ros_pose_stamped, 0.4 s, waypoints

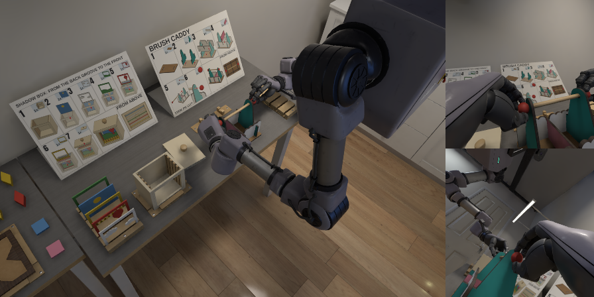R 402 -80 963, 3 94 -34, 3 34 94, 16, tips 13 32 123, 22 63 125, 5 62 124, -11 40 61, -27 38 56. L 404 109 963, 39 -62 -68, -87 0 -50, 15, tips 15 -32 124, 22 -65 125, 5 -60 125, -12 -43 56, -28 -40 51. Base. Camera -137 674 1828, 41 -46 -79, -70 -72 5
right_pose: {position: {x: 0.4016, y: -0.0796, z: 0.9634}, orientation: {x: 0.022, y: 0.819, z: 0.573, w: 0.002}}
right_gripper: {position: 0.0156}
right_thumb: {thumb_x: 0.0134, thumb_y: 0.0321, thumb_z: 0.1233}
right_index: {index_x: 0.0219, index_y: 0.0634, index_z: 0.1250}
right_middle: {middle_x: 0.0050, middle_y: 0.0620, middle_z: 0.1240}
right_ring: {ring_x: -0.0114, ring_y: 0.0402, ring_z: 0.0612}
right_little: {little_x: -0.0271, little_y: 0.0376, little_z: 0.0558}
left_pose: {position: {x: 0.4040, y: 0.1091, z: 0.9628}, orientation: {x: 0.587, y: -0.705, z: 0.395, w: 0.051}}
left_gripper: {position: 0.0151}
left_thumb: {thumb_x: 0.0149, thumb_y: -0.0323, thumb_z: 0.1244}
left_index: {index_x: 0.0220, index_y: -0.0646, index_z: 0.1253}
left_middle: {middle_x: 0.0050, middle_y: -0.0602, middle_z: 0.1249}
left_ring: {ring_x: -0.0117, ring_y: -0.0426, ring_z: 0.0557}
left_little: {little_x: -0.0277, little_y: -0.0400, little_z: 0.0507}
base: {forward: 0.0000, left: 0.0000, turn_left: 0.000}

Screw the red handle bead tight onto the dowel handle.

right_pose: {position: {x: 0.4020, y: -0.0792, z: 0.9610}, orientation: {x: 0.266, y: 0.730, z: 0.524, w: -0.349}}
right_gripper: {position: 0.0009}
right_thumb: {thumb_x: 0.0189, thumb_y: 0.0553, thumb_z: 0.1143}
right_index: {index_x: 0.0209, index_y: 0.0484, index_z: 0.1200}
right_middle: {middle_x: 0.0050, middle_y: 0.0519, middle_z: 0.1198}
right_ring: {ring_x: -0.0114, ring_y: 0.0411, ring_z: 0.0572}
right_little: {little_x: -0.0271, little_y: 0.0386, little_z: 0.0530}
left_pose: {position: {x: 0.4035, y: 0.1091, z: 0.9626}, orientation: {x: 0.586, y: -0.705, z: 0.395, w: 0.051}}
left_gripper: {position: 0.0006}
left_thumb: {thumb_x: 0.0200, thumb_y: -0.0593, thumb_z: 0.1134}
left_index: {index_x: 0.0200, index_y: -0.0423, index_z: 0.1161}
left_middle: {middle_x: 0.0050, middle_y: -0.0559, middle_z: 0.1228}
left_ring: {ring_x: -0.0115, ring_y: -0.0418, ring_z: 0.0562}
left_little: {little_x: -0.0273, little_y: -0.0393, little_z: 0.0512}
base: {forward: 0.0000, left: 0.0001, turn_left: 0.000}
